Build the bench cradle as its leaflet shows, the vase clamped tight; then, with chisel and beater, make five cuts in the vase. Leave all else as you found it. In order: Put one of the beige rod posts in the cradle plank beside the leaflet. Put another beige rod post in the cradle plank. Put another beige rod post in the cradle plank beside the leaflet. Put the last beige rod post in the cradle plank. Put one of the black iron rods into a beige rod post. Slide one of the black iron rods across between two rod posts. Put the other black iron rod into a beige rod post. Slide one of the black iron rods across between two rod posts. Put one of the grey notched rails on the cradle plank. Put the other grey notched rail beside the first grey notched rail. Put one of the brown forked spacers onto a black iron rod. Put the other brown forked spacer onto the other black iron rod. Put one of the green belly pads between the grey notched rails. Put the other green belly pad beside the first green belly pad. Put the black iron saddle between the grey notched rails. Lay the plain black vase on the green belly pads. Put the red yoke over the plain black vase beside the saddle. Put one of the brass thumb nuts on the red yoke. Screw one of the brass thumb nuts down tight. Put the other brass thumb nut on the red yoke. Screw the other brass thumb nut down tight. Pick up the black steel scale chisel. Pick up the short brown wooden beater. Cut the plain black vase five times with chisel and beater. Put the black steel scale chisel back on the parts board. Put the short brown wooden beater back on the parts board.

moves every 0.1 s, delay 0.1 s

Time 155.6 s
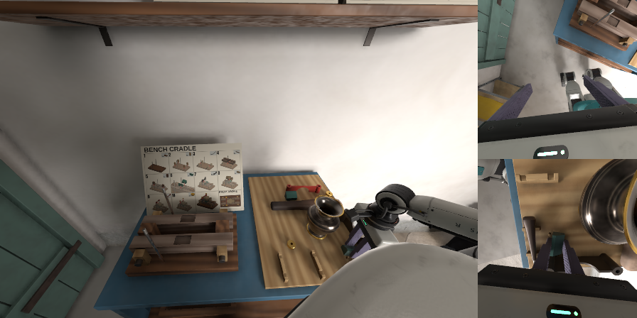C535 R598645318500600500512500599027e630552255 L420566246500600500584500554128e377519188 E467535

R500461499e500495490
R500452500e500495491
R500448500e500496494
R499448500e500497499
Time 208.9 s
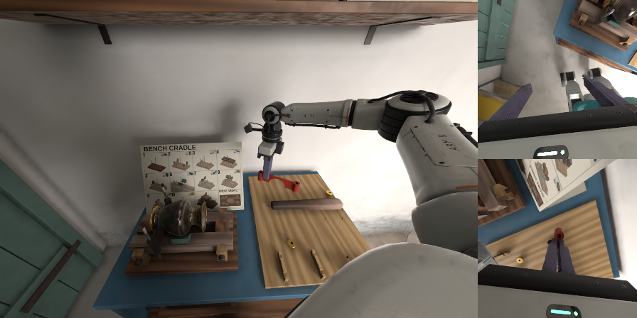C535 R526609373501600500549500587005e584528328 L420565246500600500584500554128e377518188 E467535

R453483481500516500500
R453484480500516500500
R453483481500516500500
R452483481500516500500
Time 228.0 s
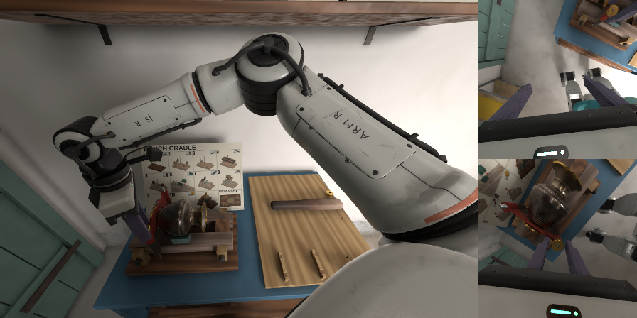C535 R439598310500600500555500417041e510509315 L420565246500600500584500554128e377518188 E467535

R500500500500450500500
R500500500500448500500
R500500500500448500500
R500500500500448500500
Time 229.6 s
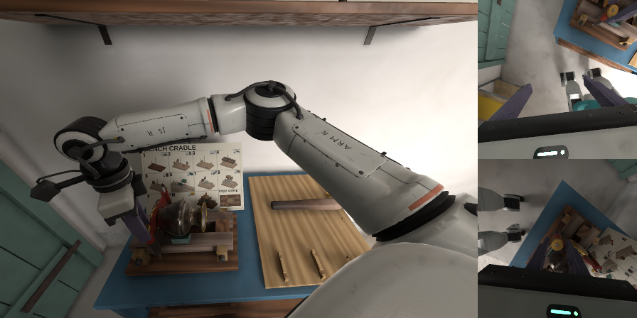C535 R439598309500600500443500582041e513523322 L420565246500600500584500554128e377518188 E467535

R500500500500449499500
R500500500500448499500
R499500499500448500500
R500500500500448500500
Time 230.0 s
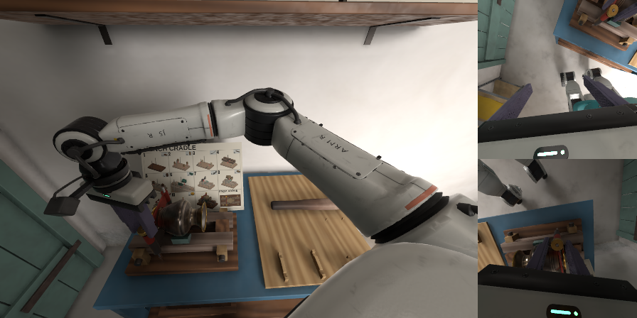C535 R439598309500600500403500526041e512526323 L420565246500600500584500554128e377518188 E467535

R500500500500448500500e500501500
R500500500500448500500
R500500500500448500500
R500500500500448500500
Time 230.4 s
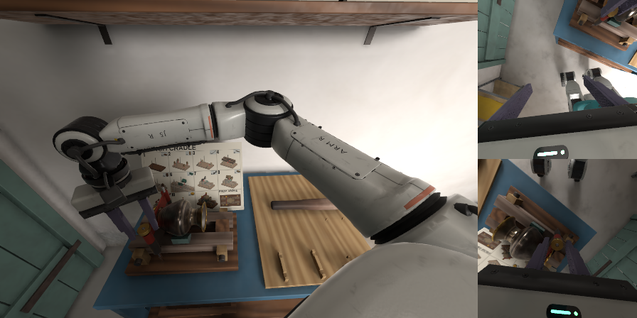C535 R439598309500600500420500440041e512528323 L420565246500600500584500554128e377518188 E467535

R500500500500448500500
R500500500500452500460
R500500500500471500500
R500500500500490500500
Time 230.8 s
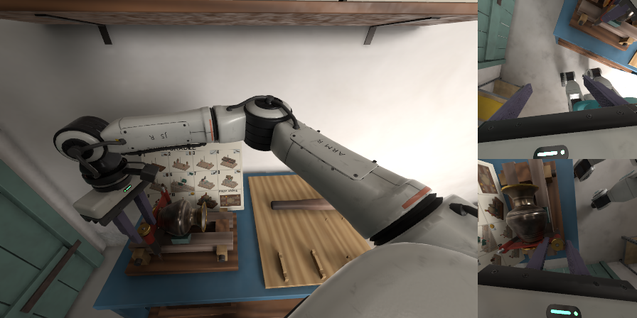C535 R439598309500600499475499403041e512530323 L420565246500600500584500554128e377518188 E467535

hold
R499500500500504500500
R499500500500523500500
R499500500500542500500
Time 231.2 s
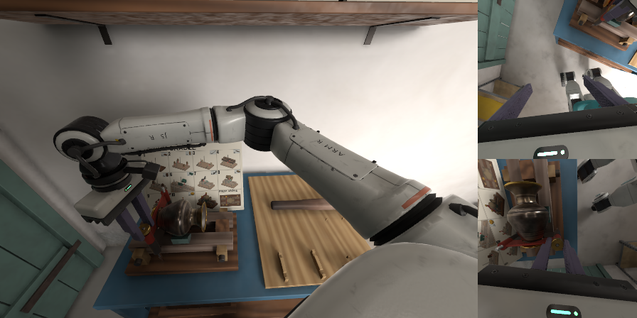C535 R439598309500600499476499403029e512530323 L420565246500600500584500554128e377518188 E467535

R499500500500550500500
R499500500500552500500e498493498
R499501500500552500500
R499501500500552500500
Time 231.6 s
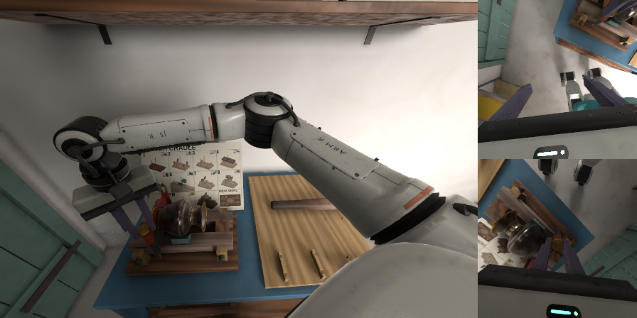C535 R439598309500600499416500446029e512528323 L420565246500600500584500554128e377518188 E467535

R499501500500553500500
R499501500500553500500
R499501500500552500500
R499501500500552500500
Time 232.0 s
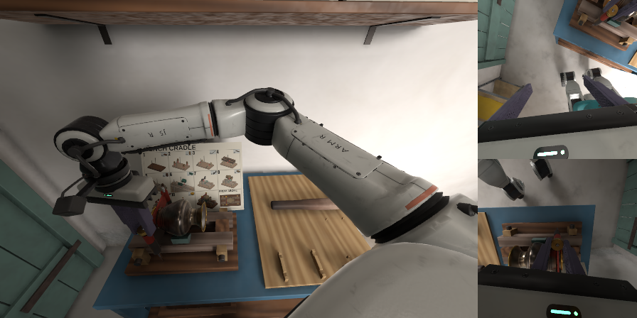C535 R439598309500600499403500523029e512526323 L420565246500600500584500554128e377518188 E467535

R499501500500552500500
R499501500500552500500e498491497
R499501500500552500500
R499501500500552500500
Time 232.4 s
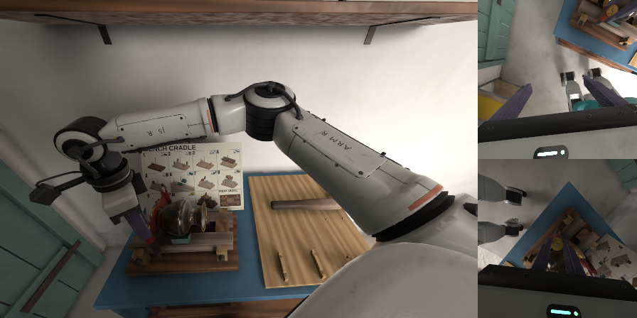C535 R439598309500600500448500586029e512524322 L420565246500600500584500554128e377518188 E467535

R499501500500552500500
R499501500500552500500
R499501500500552500500
R499501500500553500500
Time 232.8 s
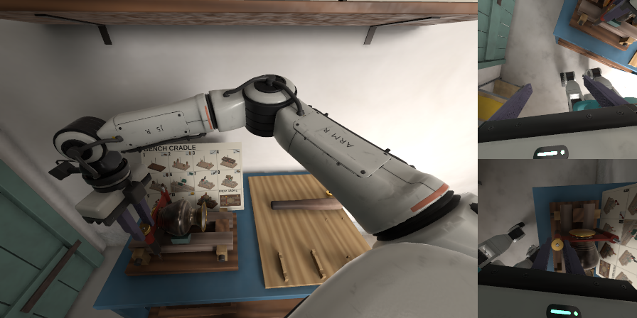C535 R439598309500600500525500597029e512521321 L420565246500600500584500554128e377518188 E467535

R499501500500553500500
R499501501500552500500
R499501501500552500500e498489495
R499501501500552500500
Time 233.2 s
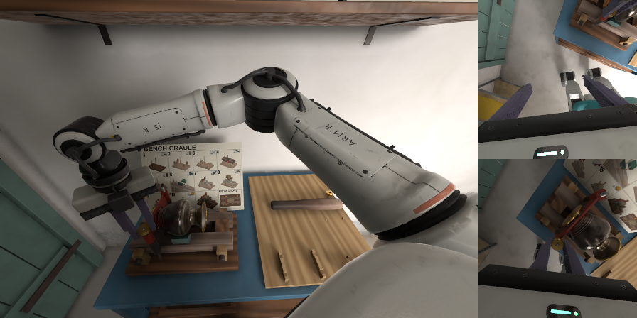C535 R439598309500600500582500558029e512518320 L420565246500600500584500554128e377518188 E467535

R499501501501552500500
R499501501501552500500
R499501501500553500500
R500501501500553500500
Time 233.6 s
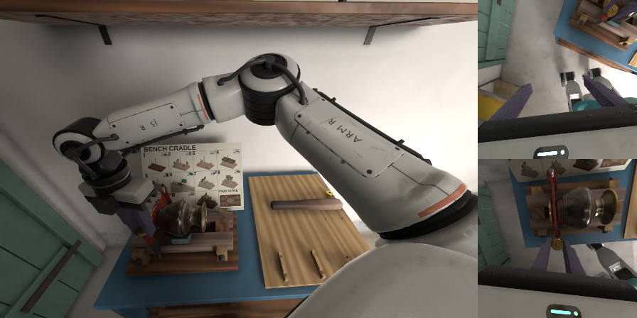C535 R439598309500600500596500472029e511514318 L420565246500600500584500554128e377518188 E467535

R500501501500552500500
R500501501501548500500
R500501501501530500500
R500501501500510500500
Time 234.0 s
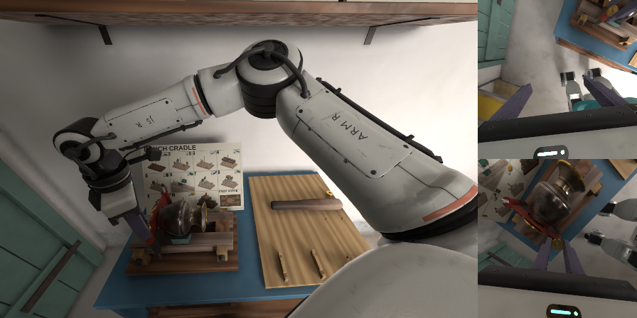C535 R439598309500600500552500415029e510510316 L420565246500600500584500554128e377518188 E467535

hold
hold
R500501501500500500514
R500501501500500500512
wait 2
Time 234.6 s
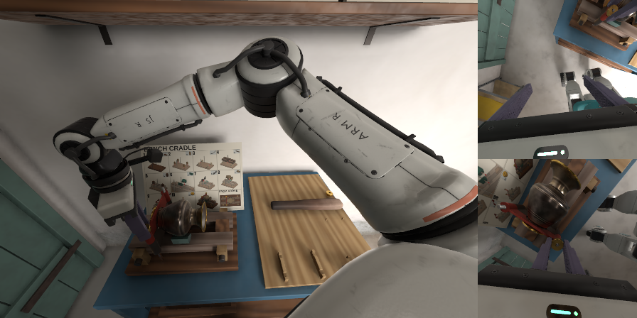C535 R439598309500600500549500413030e510510315 L420565246500600500584500554128e377518188 E467535

hold
hold
R500500499500488500500
R500500499500467500500
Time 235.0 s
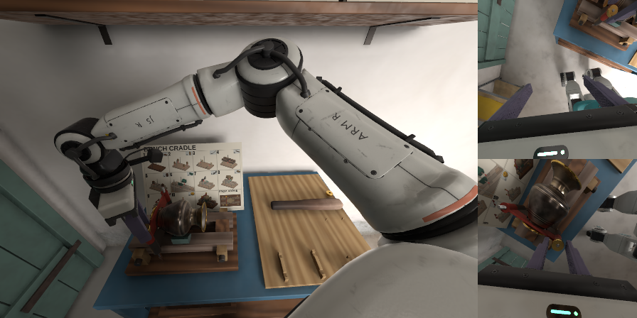C535 R439599309500600500549500413041e510510315 L420565246500600500584500554128e377518188 E467535

R500500500500452500500
R499500500500448500500
R500500500500448500500
R500500500500448500500
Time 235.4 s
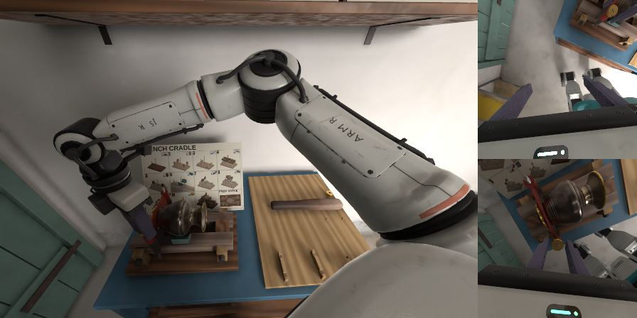C535 R439599309500600500591500459041e511513318 L420565246500600500584500554128e377518188 E467535

R500500500500448500500
R500500500500449500500
R500500500500449500500e501505502
R500500500500448500500
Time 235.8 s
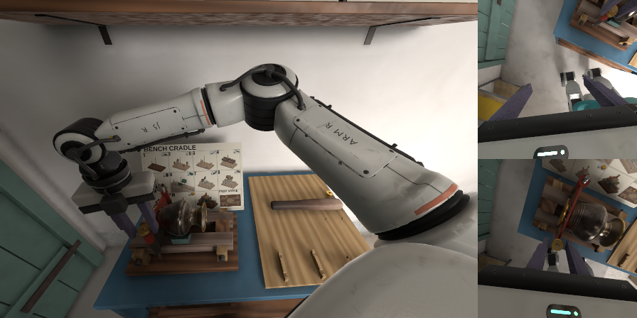C535 R439599309500600500593500537041e512518320 L420565246500600500584500554128e377518188 E467535

R500500500500448500500
R500500500500448500500
R500500500500448500500
R500500500500448500500
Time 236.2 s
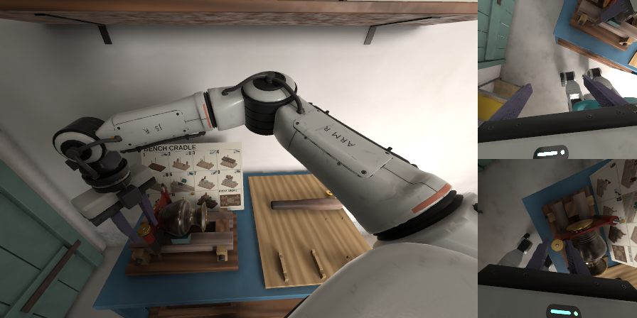C535 R439598309500600500547500588041e512520321 L420565246500600500584500554128e377518188 E467535

R499500500500448500500
R500501500500448500500
R500500500500449500500
R500500500500449500500
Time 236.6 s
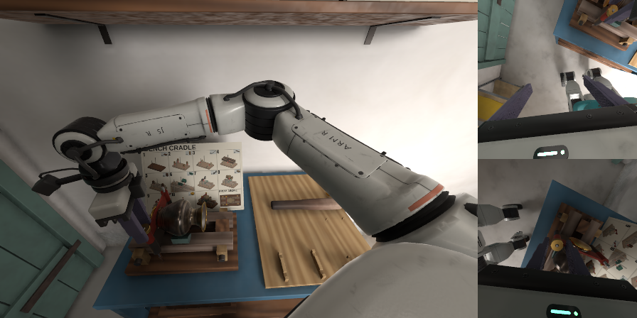C535 R439598309500600500460500592041e512524322 L420565246500600500584500554128e377518188 E467535

R500500500500448500500e500503501
R500500500500448500500
R500500500500448499500
R500500500500448499500
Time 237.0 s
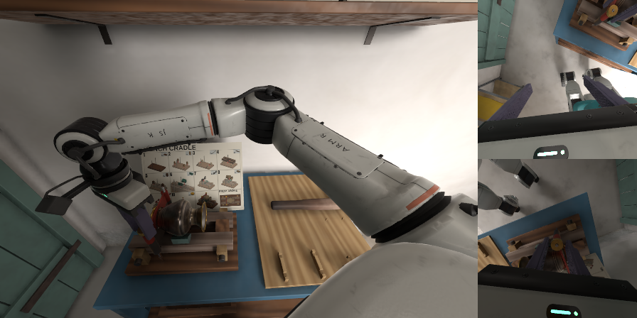C535 R439598309499600500407500536041e513526323 L420565246500600500584500554128e377518188 E467535

R500500500500448500500
R500500500500448500500
R500500500500448500500
R500501500500449500500
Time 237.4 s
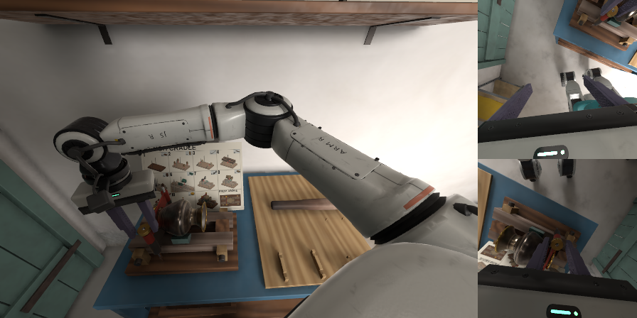C535 R439598309500600500409500458041e512528323 L420565246500600500584500554128e377518188 E467535

R500500500500449500500
R500500500500448500500
R500500500500460500500
R500500500500481500500
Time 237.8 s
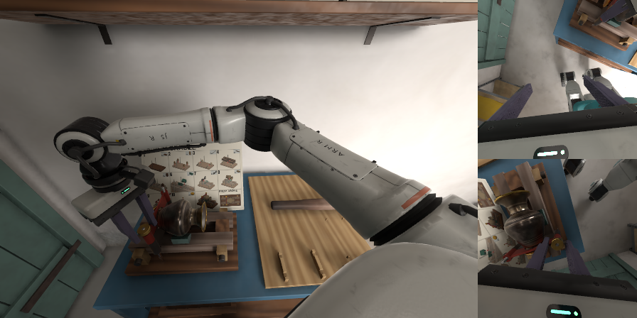C535 R439598309500600499467499406041e512530323 L420565246500600500584500554128e377518188 E467535

hold
hold
R500500500500500499460
hold
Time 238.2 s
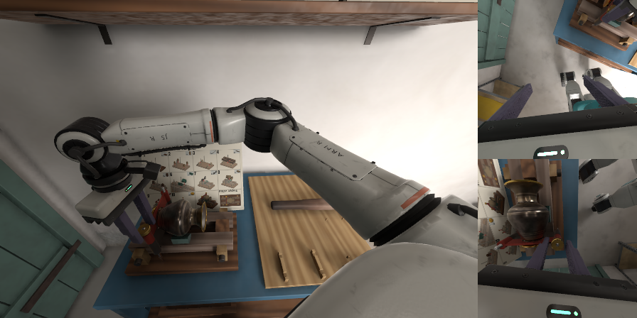C535 R439598309500600499483499401041e512531323 L420565246500600500584500554128e377518188 E467535

hold
hold
hold
hold
R500500500501513500500e502496500
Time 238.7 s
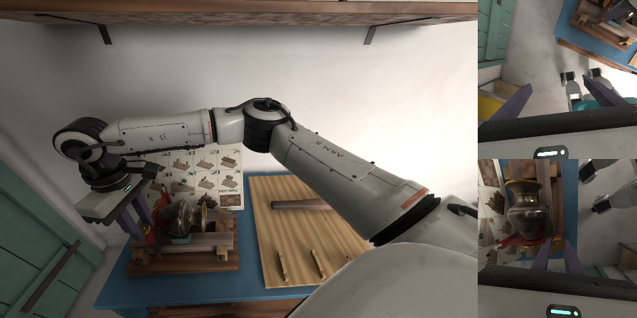C535 R439598309501600499484499401029e512531323 L420565246500600500584500554128e377518188 E467535

R500500500501534500500
R500500500500547500500
R500500500500551500500
R500500500500552500500
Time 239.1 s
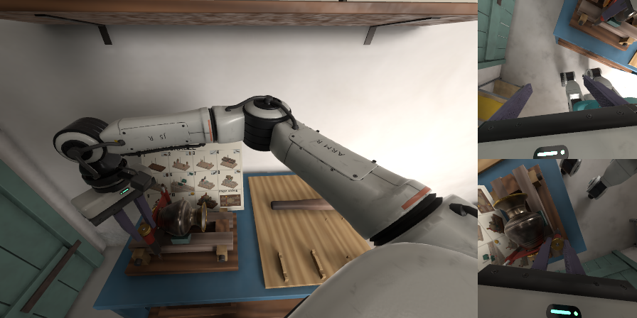C535 R439599309500600499443500418029e512530323 L420565246500600500584500554128e377518188 E467535

R500500499500552500500e500494499
R500500499500552500500
R500500499500552500500
R499500499500552500500
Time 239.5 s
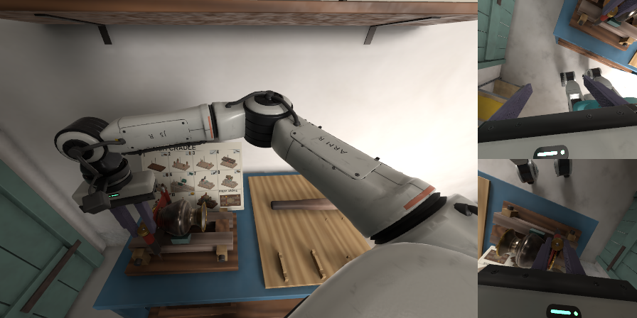C535 R439598309500600499401500484029e512527323 L420565246500600500584500554128e377518188 E467535

R499500499500552500500
R499500499500552500500
R499500499500551500500e500492498
R498500499500551500500
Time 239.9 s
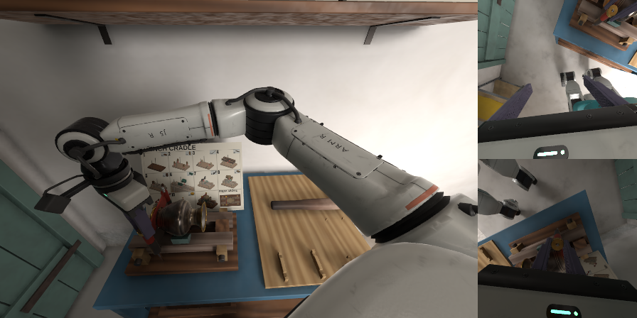C535 R439599309500600499420500559029e512526323 L420565246500600500584500554128e377518188 E467535

R498500499500552500500
R498500500500552500500
R498500500500552501500
R498500500500552501500
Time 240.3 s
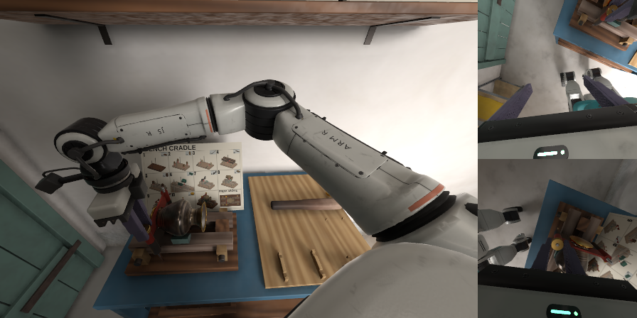C535 R439599309500600500476500597029e512523322 L420565246500600500584500554128e377518188 E467535

R498500500500552500500
R498500501500552500500e498491496
R498501501501552500500
R498501501501552500500
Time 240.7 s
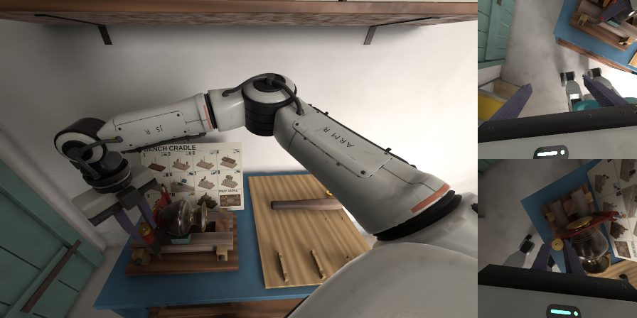C535 R439599309500600499561500579029e512520321 L420565246500600500584500554128e377518188 E467535

R498501501501552500500
R499501501501552500500
R499501502501552500500
R499501502501552500500
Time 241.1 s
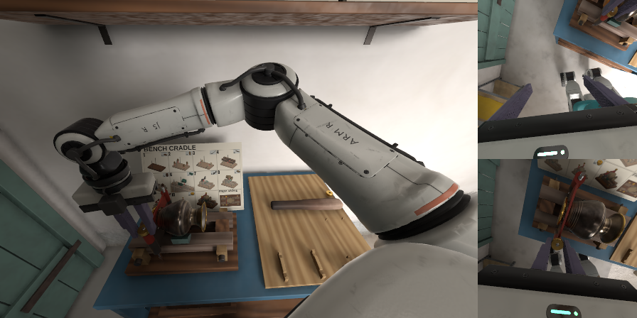C535 R439599309500600499599500511029e511516319 L420565246500600500584500554128e377518188 E467535

R499501502501552500500
R500501501501552500500e497487492
R500501501501552500500
R500501501500540500500
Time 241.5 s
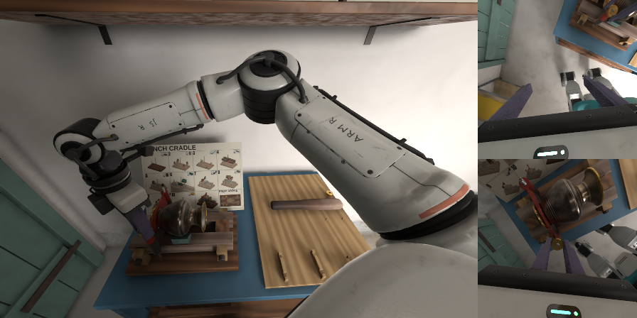C535 R438599309500600499583500444029e511512317 L420565246500600500584500554128e377518188 E467535

R500501501500519500500
hold
hold
R500501501500500499515
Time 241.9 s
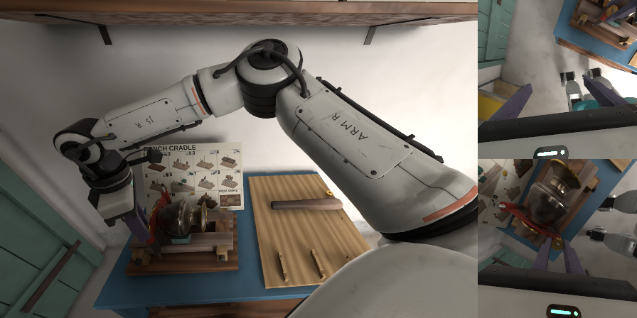C535 R438599309500600500549500413029e510510315 L420565246500600500584500554128e377518188 E467535

R500501501500500499512
hold
R500500500500499500500
R500499500500496500500
